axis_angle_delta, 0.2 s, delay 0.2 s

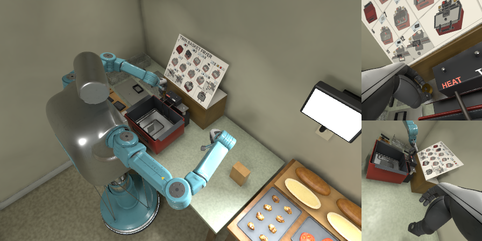R 401 -419 1133, 0 1 -100, 64 77 0, 58, tips 15 10 124, 21 84 125, 4 83 125. L 531 155 989, 0 0 -100, -92 -39 0, 10, tips 18 -31 124, 20 -65 125, 4 -49 122. Base. Camera -139 -799 2139, 41 47 -78, 75 -66 -1

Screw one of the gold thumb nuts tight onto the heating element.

right position: 0.1 0.0 -0.1; gripper: 5.9; thumb: 0.0 0.0 0.0; index: 0.0 0.0 0.0; middle: 0.0 0.0 0.0
left position: 0.3 0.0 0.1; rotation: -0.03 -0.04 -1.00 9.8; gripper: 0.0; thumb: 0.5 -4.7 -2.9; index: -0.1 3.6 -1.9; middle: 0.1 0.5 -0.3
base: 0.0 0.0 0.0
